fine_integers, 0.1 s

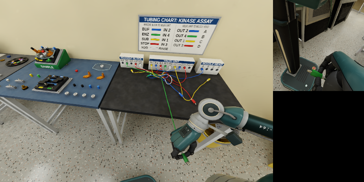R 180 -219 58, -40 -7 -92, -3 100 -7, 0, tips 18 36 106, 19 57 106, 6 45 63, -10 43 56, -22 42 51. Base. Head -12 46. Camera 131 -21 532, 68 -14 -72, -20 -98 0
17965,-21894,5842,277,-27310,995,42,1773,3557,10608,1872,5685,10602,632,4513,6259,-1006,4319,5594,-2201,4209,5081,0,0,0,-2020,8043

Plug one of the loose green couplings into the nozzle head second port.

17793,-21869,5832,303,-27312,1002,0,2115,5608,9356,2256,3991,9441,633,4511,6268,-1059,4270,5538,-2156,4142,5060,-347,69,-9,-2024,8043
